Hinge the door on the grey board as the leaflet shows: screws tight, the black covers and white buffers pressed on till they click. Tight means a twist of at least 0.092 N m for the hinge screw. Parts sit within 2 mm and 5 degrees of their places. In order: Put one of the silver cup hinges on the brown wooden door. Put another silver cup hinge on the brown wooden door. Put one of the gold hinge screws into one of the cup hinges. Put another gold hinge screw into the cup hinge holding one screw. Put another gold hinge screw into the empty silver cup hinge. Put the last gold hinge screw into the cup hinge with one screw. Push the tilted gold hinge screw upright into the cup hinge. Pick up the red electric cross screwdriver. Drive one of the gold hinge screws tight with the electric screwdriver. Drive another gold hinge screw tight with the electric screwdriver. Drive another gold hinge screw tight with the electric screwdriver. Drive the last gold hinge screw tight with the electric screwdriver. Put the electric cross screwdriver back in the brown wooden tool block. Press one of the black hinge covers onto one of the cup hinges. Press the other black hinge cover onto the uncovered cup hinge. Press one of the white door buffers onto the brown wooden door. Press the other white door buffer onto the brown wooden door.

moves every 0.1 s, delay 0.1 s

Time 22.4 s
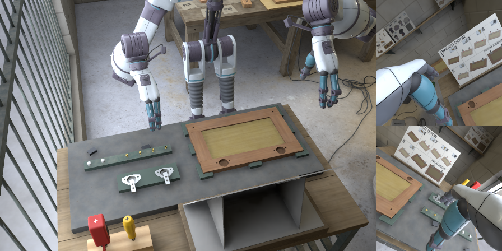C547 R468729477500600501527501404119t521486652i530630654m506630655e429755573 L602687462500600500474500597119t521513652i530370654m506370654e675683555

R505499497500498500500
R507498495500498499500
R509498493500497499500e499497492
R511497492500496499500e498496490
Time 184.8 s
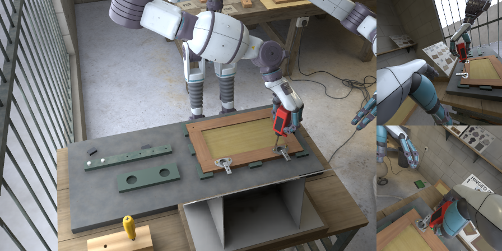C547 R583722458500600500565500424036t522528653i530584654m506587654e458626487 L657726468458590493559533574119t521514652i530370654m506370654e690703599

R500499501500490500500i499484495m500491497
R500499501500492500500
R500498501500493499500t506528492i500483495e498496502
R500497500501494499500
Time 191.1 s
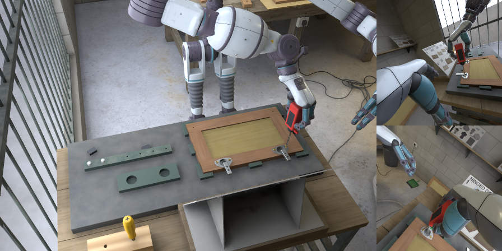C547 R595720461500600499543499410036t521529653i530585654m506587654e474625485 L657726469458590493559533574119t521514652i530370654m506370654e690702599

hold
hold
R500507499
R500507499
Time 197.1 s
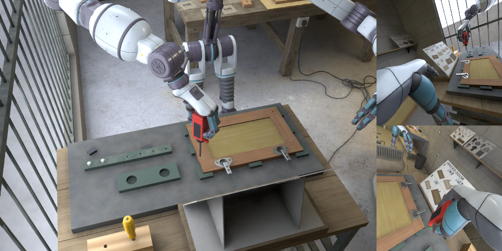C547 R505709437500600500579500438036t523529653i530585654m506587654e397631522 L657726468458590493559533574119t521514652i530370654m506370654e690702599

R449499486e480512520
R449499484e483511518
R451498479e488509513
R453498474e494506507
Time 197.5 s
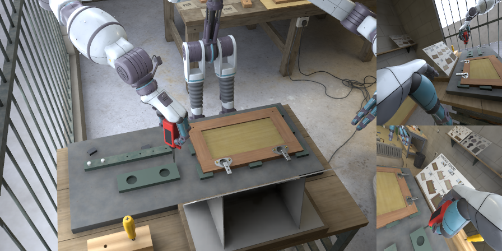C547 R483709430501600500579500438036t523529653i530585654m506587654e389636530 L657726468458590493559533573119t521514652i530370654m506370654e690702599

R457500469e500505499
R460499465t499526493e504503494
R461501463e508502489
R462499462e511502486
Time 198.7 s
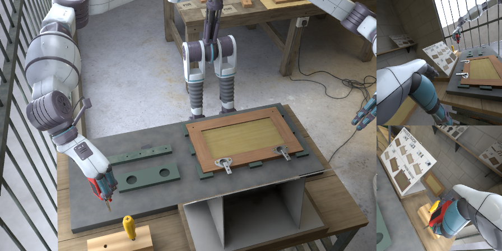C547 R438710381501600501565500424036t521529653i530585654m506587654e408642509 L657726468458591493559533574119t521514652i530370654m506370654e690702599

R498501472499519501500e519493485
R500500473499519501500
R501501475499518501500
R501501476499518501500t502527493
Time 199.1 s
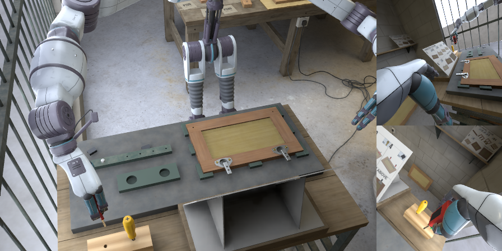C547 R437711369501600501543501410036t521529653i530585654m506587654e418640503 L657726468458590493559533574119t521514652i530370654m506370654e690702599

R501500478499516501500
R502499481499514501500
R502499486499510501500
R501499492499506501500
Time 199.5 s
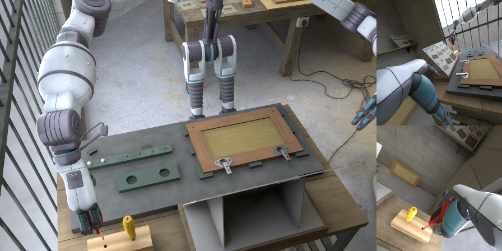C547 R437711361501600501523500403036t521529653i530585654m506587654e426640498 L657726468458590493559533574119t521514652i530370654m506370654e690702599

R500499496499503501500
hold
hold
hold
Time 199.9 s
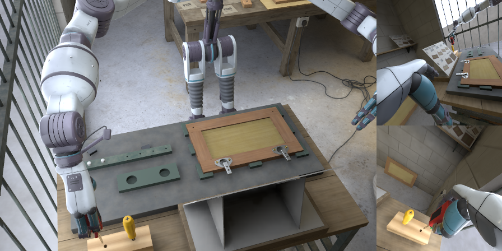C547 R437711360500600500521500402036t521529653i530585654m506587654e427640497 L657726468458590493559533574119t521514652i530370654m506370654e690702599

R502505502500500501500
R503511503
R502513502500500501500
R501510502499500501500
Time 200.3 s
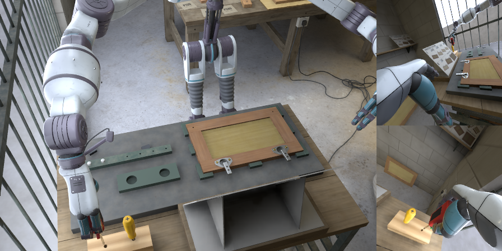C547 R438715361499600500521500402036t522529653i530585654m506587654e426641497 L657726468458590493559533574119t521514652i530370654m506370654e690702599

R501509501
R500508501
R501508501
R501506500
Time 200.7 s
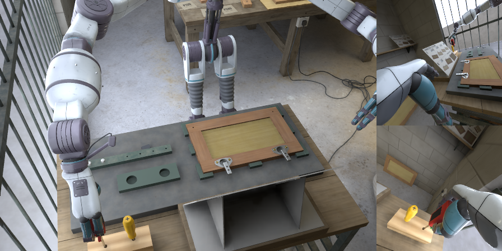C547 R438720361498600499521500402036t522529653i530585654m506587654e425643498 L657726468458590493559533574119t521514652i530370654m506370654e690702599

R500503500
R500501500
hold
hold
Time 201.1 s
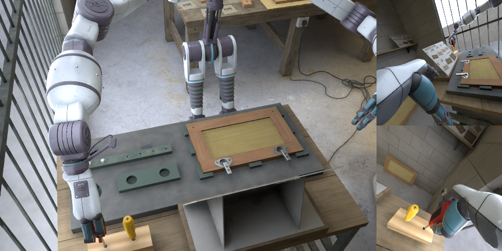C547 R438720361498600499521499402036t522529653i530585654m506587654e426644497 L657726469458590493559533574119t521514652i530370654m506370654e690702599

R500507500
R500513500
R499523500
R498532499e505513496
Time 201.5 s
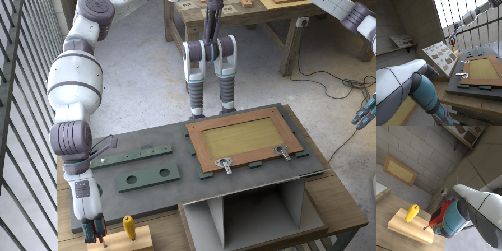C547 R438725362498600499521500402036t521529653i530585654m506587654e426646497 L658726469458590493559533574119t521514652i530370654m506370654e690702599

R499523497e503507497
R500507498
R500506503
R500506502
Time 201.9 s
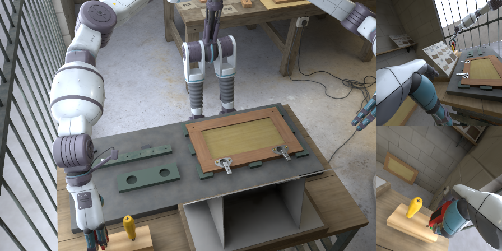C547 R438732361499600500521500402036t521529653i530585654m506587654e427650496 L657726468458590493559533574119t521514652i530370654m506370654e690702599

hold
hold
hold
hold
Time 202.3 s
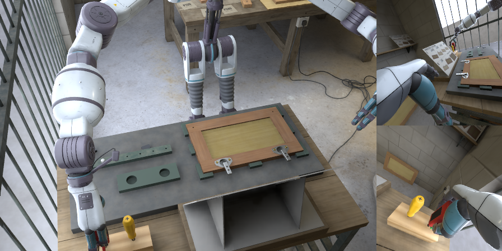C547 R438734361498600499521500402036t521529653i530585654m506587654e428650496 L657726468458590493559533574119t521514652i530370654m506370654e690702599

hold
hold
hold
R501499500
hold
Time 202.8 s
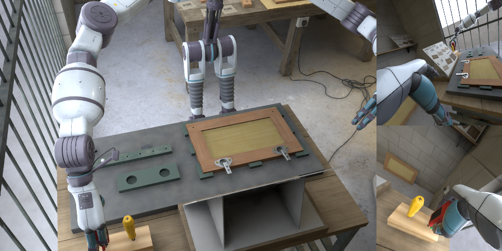C547 R438733361498600499521499402036t521529653i530585654m506587654e428650496 L657726468458590493559533574119t521514652i530370654m506370654e690702599

hold
R500498501
hold
R500500500t501514497i500492498m500495499
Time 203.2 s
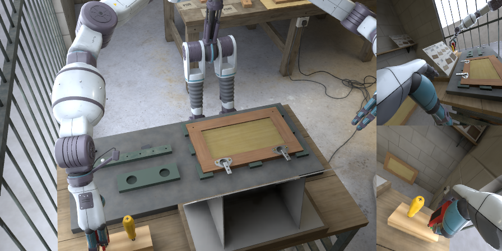C547 R438733361498600499521499402036t521529653i530585654m506587654e427650496 L657726468458590493559533574119t521514652i530370654m506370654e690702599

Rt500500499i500499500m500499500
Rt500499500i500501500m500501500
hold
R500498501t500501500i500501500m500501500
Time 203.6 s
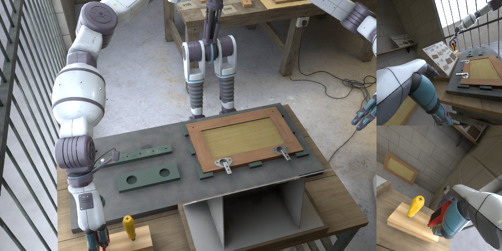C547 R438733361498600499521499402041t521526653i530586654m506589654e428650496 L657726468458590493559533574119t521514652i530370654m506370654e690702599

Rt501500500i500501500m500501500
Rt500496500i500505500m500505500
Rt500491500i500510500m500510500
Ri500510500
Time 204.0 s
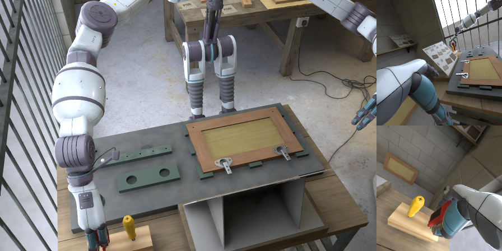C547 R438733361498600499521499402049t521523654i530591654m506593655e427650496 L657726469458590493559533574119t521514652i530370654m506370654e690702599

Rt500495500i500506500m500505500
Rm500500499
Rm500499500
R500495500
R500487500
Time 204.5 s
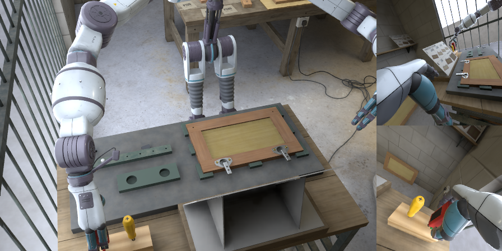C547 R438733361498600499521499402059t521518654i530597654m506598654e427650496 L657726469458590493559533574119t521514652i530370654m506370654e690702599

R500476500t500501500
R500465501
R500458500e497477503
R500457500
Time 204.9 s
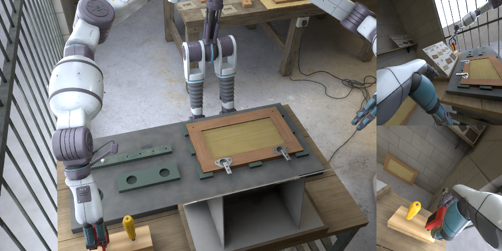C547 R438721361498600499521499402058t521518654i530597654m506598655e425642498 L657726468458590493559533574119t521514652i530370654m506370654e690702599

R501465500501500500500
R500476500
R500487500
R499495500
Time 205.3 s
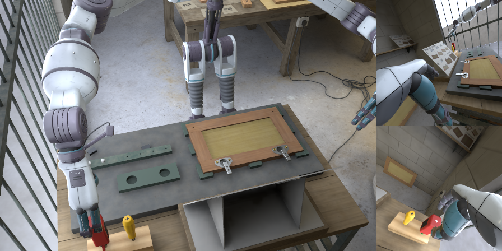C547 R438708361499600499521500402058t521519654i530597654m506598655e425637498 L657726469458590493559533574119t521514652i530370654m506370654e690702599

hold
R500499500
hold
Rt500499500i499502501m500499500
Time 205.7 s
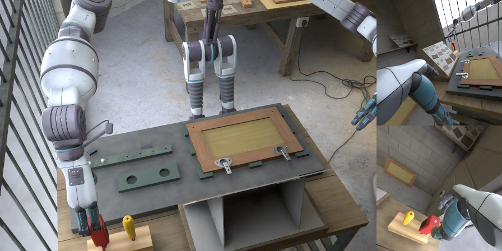C547 R438707361499600500521500402058t521519654i530597654m506598655e425637498 L657726468458590493559533574119t521514652i530370654m506370654e690702599

Rt500492501i498510502m500486494
Rt500481501i495521501m501468476
Rt500474499i493523499m502461453
Rt501477498i494521497m502472448
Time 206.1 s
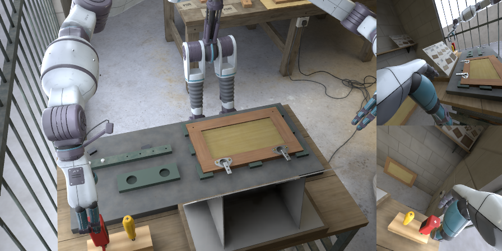C547 R438707361498600500521500402066t521506655i527613656m507574640e425637498 L657726468458590493559533574119t521514652i530370654m506370654e690702599

Rt500484497i496513497m502488464
Rt500492498
Rm500499495
hold
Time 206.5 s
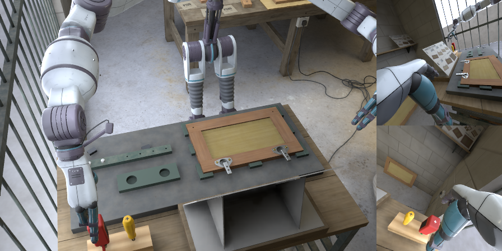C547 R438707361498600500521500402084t521487652i522628653m509554595e425637498 L657726469458590493559533574119t521514652i530370654m506370654e690702599

hold
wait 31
R500500508t500508502i500498501
R500500518t500511501i500494501e476494516
R498500531t500513501i500491501e462495526
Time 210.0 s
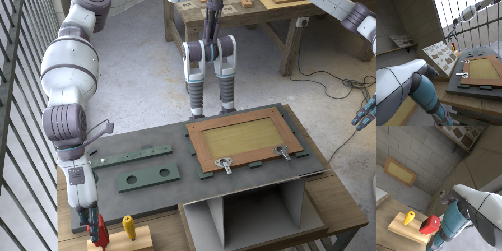C547 R438707363498600500521500402080t521489653i522627654m508554594e420635502 L657726468458590493559533574119t521514652i530370654m506370654e690702599

R497499541t500512500i500490500e454496534
R496502549500499500500t500511500i500490500e451499540
R494506553500498499500t500511500i500490500e451508543
R490509553500497499500t501510498i500490500
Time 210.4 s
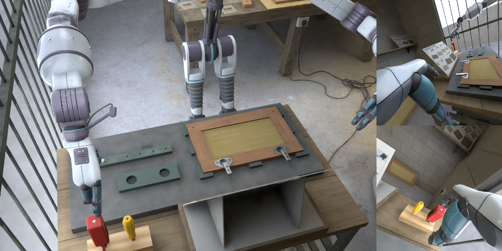C547 R437708382498600499521499402058t521505653i522613654m508554594e399635519 L657726469458590493559533574119t521514652i530370654m506370654e690703599

R485514552500495499500t501511492i500489495
R481520550500494499500t502512484i501489489
R478523547500493498500t502510482i502490484
R476525545500491498500t501507487i502491485
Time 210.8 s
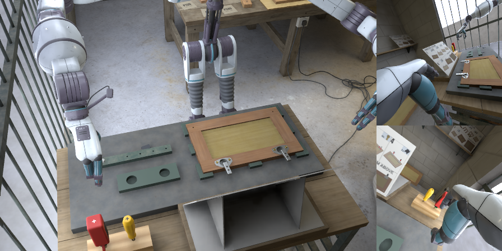C547 R430716406499600496530497405033t524522639i523596644m508554594e382643538 L657726469458590493559533574119t521514652i530370654m506370654e690702599

R475526544500491499500t500507494i502491491
R475526544500492499500i502490497
R475526544500492498500t500505500i501494500
R475526544500491498500t501506500i501495500
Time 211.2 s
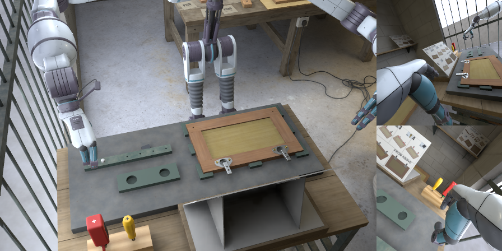C547 R420725423500600495540495409022t524528633i525586635m508554594e373652557 L657726468458590493559533574119t521514652i530370654m506370654e690702599

R474526544500491498500t501499499i501497498m500500498
R474526544500491498500t500498500i500498500m500500499e489515541
R475527543500492499500t500501500e491516540
R476529541499492499500e492516537
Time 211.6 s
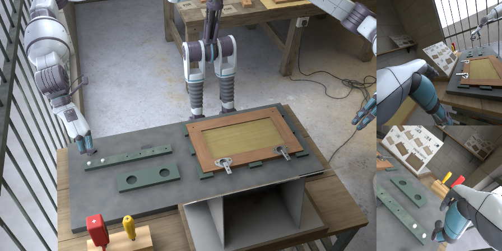C547 R410736442503600494552493415019t524529633i526583635m508554592e367658576 L657726469458590493559533574119t521514652i530370654m506370654e691703599

R478531538499492499500t500504500e494515533
R484535527500494499500t500503499i501496498m500500499e498507517
R491536516501497499500t500502500i500500499m500500501e500496500
R496532507t500501500e501491491
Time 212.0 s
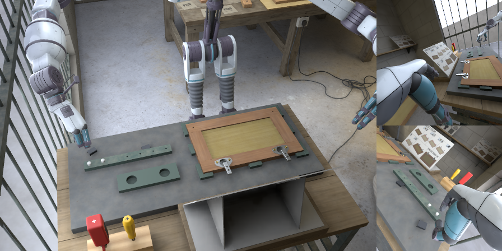C547 R402750457505600493560491420014t524533633i526581635m508554592e366661584 L657726469458590493559533573119t521514652i530370654m506370654e690703599

R500518500e501492491
R501508499i500501501
R499503501500500500500
R499500501
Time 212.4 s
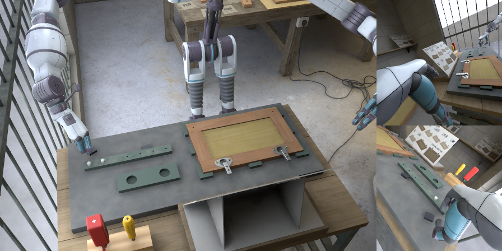C547 R402758457505600493560492421014t524534633i526583635m508554593e366659581 L657726468458590493559533574119t521514652i530370654m506370654e691703599

hold
hold
hold
R500500499
